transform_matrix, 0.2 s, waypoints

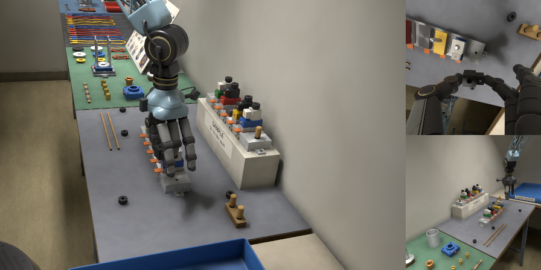R 498 -473 136, 0 -1 -100, -15 -99 1, 42, tips 0 -33 176, 30 94 176, 0 32 178, -30 95 176. Camera -73 -1199 681, 62 63 -47, 74 -66 9
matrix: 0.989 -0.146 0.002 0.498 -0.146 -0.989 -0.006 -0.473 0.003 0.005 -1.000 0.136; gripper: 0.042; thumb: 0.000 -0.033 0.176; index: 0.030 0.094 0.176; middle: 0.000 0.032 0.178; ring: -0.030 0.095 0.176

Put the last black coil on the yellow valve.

matrix: 0.858 -0.513 0.000 0.516 -0.513 -0.858 -0.006 -0.455 0.003 0.005 -1.000 0.145; gripper: 0.027; thumb: 0.000 -0.015 0.170; middle: 0.000 0.005 0.169
